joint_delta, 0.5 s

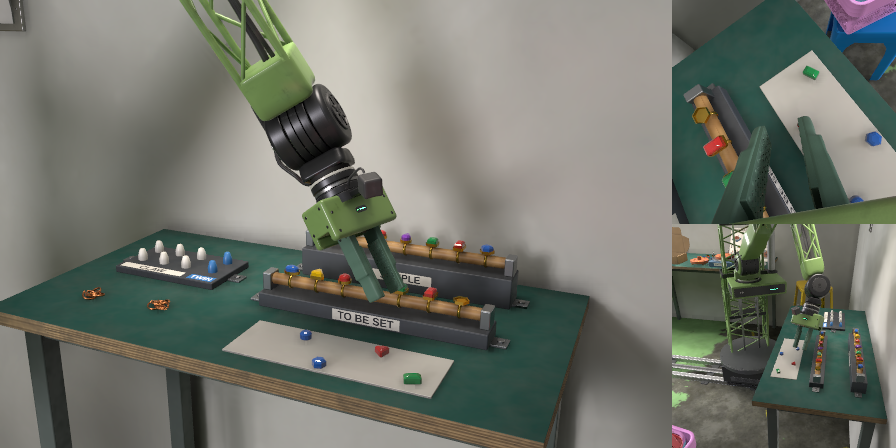R joints -7 45 102 109 -30 121, 956 -3 75, 39 -43 -82, -77 -64 -3, 28. Torso joints 581. Camera 816 -831 432, 8 95 -30, 100 -9 0

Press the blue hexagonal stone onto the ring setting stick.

R506505550541418639500
